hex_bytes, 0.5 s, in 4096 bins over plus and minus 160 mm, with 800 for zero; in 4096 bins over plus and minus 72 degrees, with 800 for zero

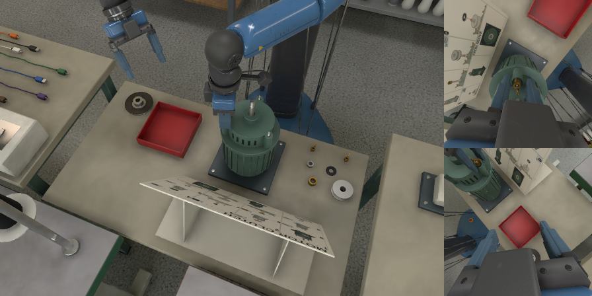R -209 611 600, 30 87 -40, -80 0 -59, 80. L -9 677 482, 0 100 0, 7 0 100, 30. Base. Camera 914, -2 86 50, 100 3 0

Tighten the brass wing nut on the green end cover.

80080080080080080024D9248727997FF7FF787AEA800800800
